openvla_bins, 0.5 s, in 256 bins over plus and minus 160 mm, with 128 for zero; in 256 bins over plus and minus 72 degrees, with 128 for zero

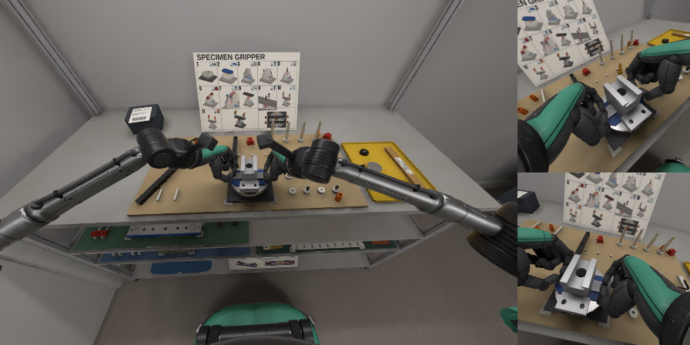R 17 7 506, -46 56 69, 10 -74 67, 0, tips 18 38 106, 19 57 107, 6 43 69, -10 41 62, -22 40 56. L -72 10 503, 43 68 59, -25 72 -65, 0, tips 17 -38 105, 20 -57 107, 6 -44 70, -10 -41 62, -22 -39 56. Base. Head -3 40. Camera 455, 1 -67 -74

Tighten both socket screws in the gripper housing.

128 128 127 129 145 147 0 127 122 131 127 133 131 128 128 128 128 127 128 128 128 128 127 129 127 128 145 146 0 127 134 131 127 121 131 128 128 128 128 128 127 128 128 128 128 128 128 128 128
